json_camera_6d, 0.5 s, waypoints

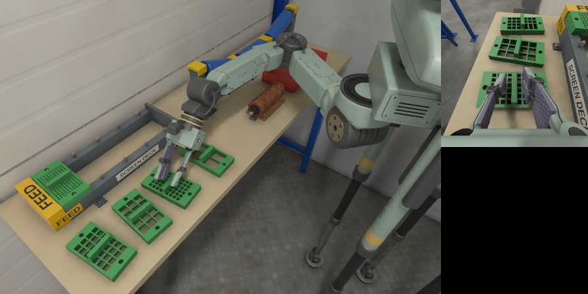R -138 79 808, -38 92 2, -86 -36 36, 32. Base. Camera 682, 1 -71 -71
{"arm": {"position": [-0.138, 0.079, 0.808], "rotation": [-0.338, -0.115, -0.934, -0.861, -0.363, 0.357], "gripper": 0.032}, "base": [0.000, 0.000, 0.000]}

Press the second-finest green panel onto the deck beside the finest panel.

{"arm": {"position": [-0.138, 0.083, 0.811], "rotation": [-0.338, -0.115, -0.934, -0.860, -0.364, 0.356], "gripper": 0.000}, "base": [0.000, 0.000, 0.000]}
